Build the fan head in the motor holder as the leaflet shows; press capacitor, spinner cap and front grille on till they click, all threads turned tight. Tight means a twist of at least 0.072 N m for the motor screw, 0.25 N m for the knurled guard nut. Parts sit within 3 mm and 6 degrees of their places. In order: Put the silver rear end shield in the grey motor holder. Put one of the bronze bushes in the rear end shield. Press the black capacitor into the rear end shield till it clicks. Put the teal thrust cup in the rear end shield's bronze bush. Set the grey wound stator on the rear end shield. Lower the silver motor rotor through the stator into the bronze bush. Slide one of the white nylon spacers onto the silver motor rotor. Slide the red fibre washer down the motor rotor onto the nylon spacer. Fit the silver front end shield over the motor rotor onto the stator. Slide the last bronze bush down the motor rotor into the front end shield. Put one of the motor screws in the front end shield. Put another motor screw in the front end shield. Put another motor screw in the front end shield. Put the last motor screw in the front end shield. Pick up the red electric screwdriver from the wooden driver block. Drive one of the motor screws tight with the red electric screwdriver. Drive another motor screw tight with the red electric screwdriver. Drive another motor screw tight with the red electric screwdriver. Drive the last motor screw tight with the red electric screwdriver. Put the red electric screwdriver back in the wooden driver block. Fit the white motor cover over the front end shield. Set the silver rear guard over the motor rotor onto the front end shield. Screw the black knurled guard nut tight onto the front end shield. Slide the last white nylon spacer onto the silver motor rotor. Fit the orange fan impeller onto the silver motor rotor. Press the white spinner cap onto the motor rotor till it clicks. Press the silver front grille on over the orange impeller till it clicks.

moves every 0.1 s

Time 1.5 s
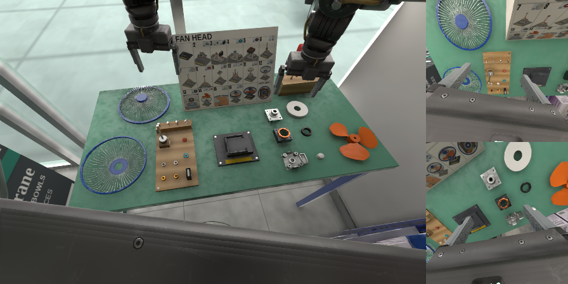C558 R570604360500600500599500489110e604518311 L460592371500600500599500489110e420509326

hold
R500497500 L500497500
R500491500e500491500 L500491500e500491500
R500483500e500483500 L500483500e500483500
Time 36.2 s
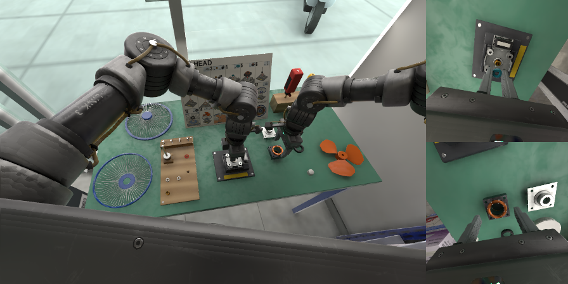C558 R574663342500600500484500599072e612556314 L523659330500600500515500401020e470561333

L506504502
L502506501
L500506500
L500504500
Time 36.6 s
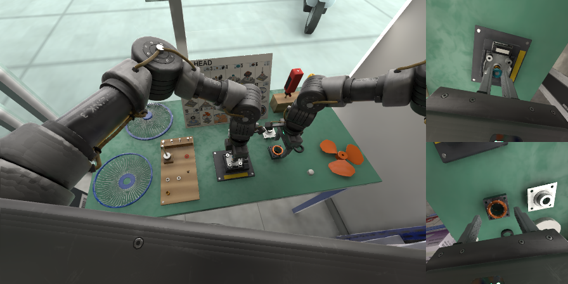C558 R574663342500600500484500599072e613556314 L525661330500600500515500401020e472563332

hold
hold
hold
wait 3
R500502500 L499501500
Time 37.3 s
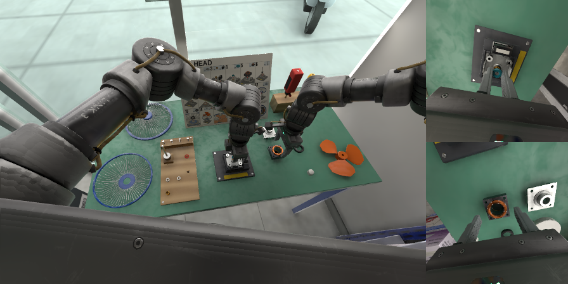C558 R574663342500600500484500599072e613556314 L525662330500600500515500401020e472563332

R500506500 L499503499
R499513500 L499506499
R499517500 L499508500
R499519500 L500508500
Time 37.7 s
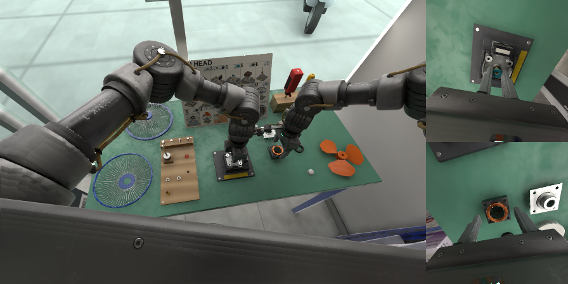C558 R573668343500600500484500599072e612560314 L524664330500600500515500401020e472565332

R500517500 L500508500
R500512500 L500506499
R501506500 L500504500
R500502500
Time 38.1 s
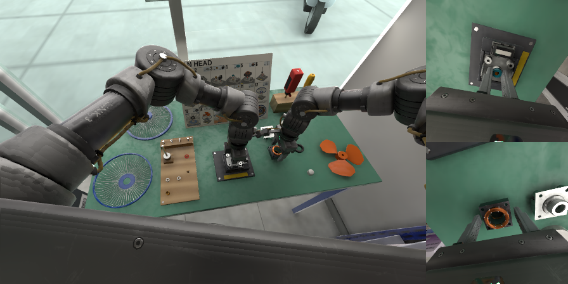C558 R573673343500600500484500599072e610564314 L524666330500600500515500401020e472566331

L500501500
hold
hold
R500500500500500500460 L500501500500500500510
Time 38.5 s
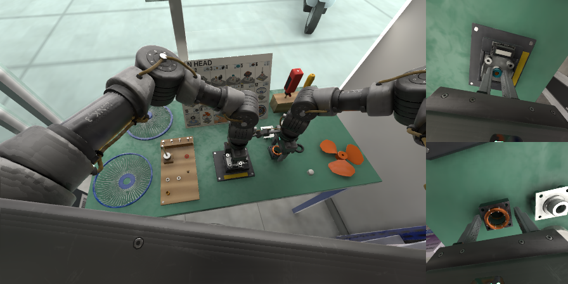C558 R573673343500600500484500599072e610564314 L525666330500600500515500401020e472566331

R500500500500500500460 L500501500500500500509
R500500500500500500460
R500500500500500500460
R500500500500500500490
R500500500500500500490
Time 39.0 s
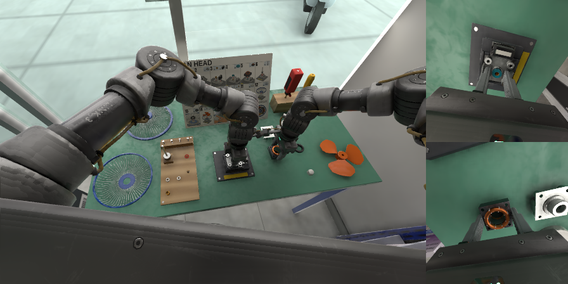C558 R573673343500600500484500599058e610564314 L525667330500600500515500401029e472567331

R500497500500500500490 L500496500
R500493500 L500490500
R499485500 L500483500
R498477499 L499477499
